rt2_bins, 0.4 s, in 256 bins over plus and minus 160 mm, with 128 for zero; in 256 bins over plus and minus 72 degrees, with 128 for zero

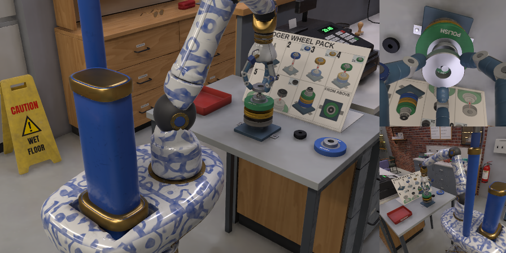R 490 17 172, 0 0 -100, 31 95 0, 48, tips 0 -32 146, 29 16 146, -28 16 146. Base. Camera -687 -736 726, 66 60 -45, 67 -74 -2

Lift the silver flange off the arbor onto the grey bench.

0 108 83 147 128 128 128 195 128 128 128 129 129 128 128 128 128 128 128 128
